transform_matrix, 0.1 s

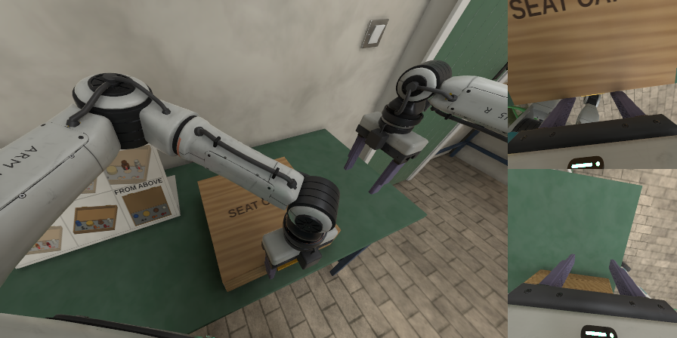R 531 -238 149, 0 0 -100, -86 -51 0, 85. L 300 -50 62, 0 0 -100, 51 -86 0, 85. Base. Head 8 46. Camera 149 11 536, 69 10 -72, 14 -99 0
right matrix: 0.508 -0.861 0.001 0.531 -0.861 -0.508 0.004 -0.238 -0.003 -0.003 -1.000 0.149; gripper: 0.085
left matrix: 0.863 0.505 0.000 0.300 0.505 -0.863 0.000 -0.050 0.000 0.000 -1.000 0.062; gripper: 0.085
base: 0.000 0.000 0.000
head: 0.145 0.804

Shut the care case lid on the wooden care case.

right matrix: 0.508 -0.861 0.000 0.532 -0.861 -0.508 0.003 -0.238 -0.003 -0.001 -1.000 0.149
left matrix: 0.863 0.505 0.004 0.300 0.505 -0.863 0.002 -0.050 0.005 0.001 -1.000 0.081
head: 0.144 0.804
